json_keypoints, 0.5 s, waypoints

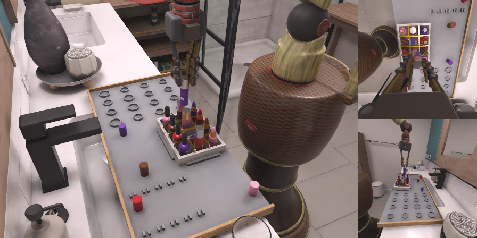R 502 -2 237, 0 -1 -100, 99 -15 0, 23. Base. Camera 874 585 648, -40 -67 -63, -86 52 0
{"arm": {"points": [501.9, -0.6, 357.0, 480.9, 1.5, 236.9, 523.4, -4.8, 237.1]}, "base": [0.0, 0.0, 0.000]}

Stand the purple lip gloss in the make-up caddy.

{"arm": {"points": [497.3, 38.2, 290.3, 478.4, 41.2, 170.3, 516.2, 35.6, 170.3]}, "base": [0.0, 0.1, 0.000]}
